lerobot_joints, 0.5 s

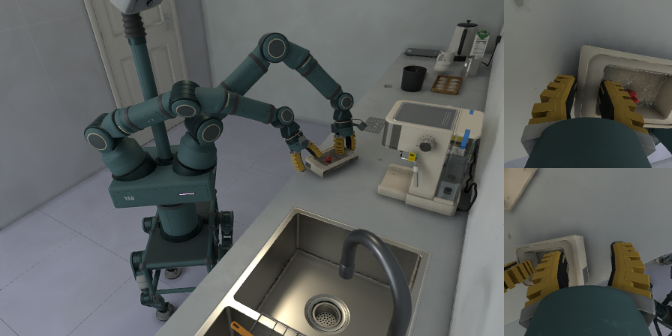R joints -74 82 27 61 114 -44 99, 140 555 869, 27 48 -83, 48 -82 -31, 57. L joints 122 27 30 94 7 40 106, 23 723 838, 25 9 -96, 51 -86 5, 31. Torso joints 19. Camera 1173 344 1550, -83 0 -55, 4 100 -7
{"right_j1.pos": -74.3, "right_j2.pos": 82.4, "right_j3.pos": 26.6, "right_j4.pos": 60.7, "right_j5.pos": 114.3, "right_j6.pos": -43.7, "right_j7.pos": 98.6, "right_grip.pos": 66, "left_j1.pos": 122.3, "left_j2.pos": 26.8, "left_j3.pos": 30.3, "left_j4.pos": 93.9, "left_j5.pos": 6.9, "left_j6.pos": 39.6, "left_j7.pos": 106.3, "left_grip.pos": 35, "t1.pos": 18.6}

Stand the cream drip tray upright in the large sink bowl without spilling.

{"right_j1.pos": -74.4, "right_j2.pos": 83.1, "right_j3.pos": 26.3, "right_j4.pos": 60.7, "right_j5.pos": 113.9, "right_j6.pos": -43.0, "right_j7.pos": 99.2, "right_grip.pos": 64, "left_j1.pos": 120.9, "left_j2.pos": 23.4, "left_j3.pos": 30.6, "left_j4.pos": 100.3, "left_j5.pos": 8.2, "left_j6.pos": 35.7, "left_j7.pos": 107.6, "left_grip.pos": 30, "t1.pos": 18.6}
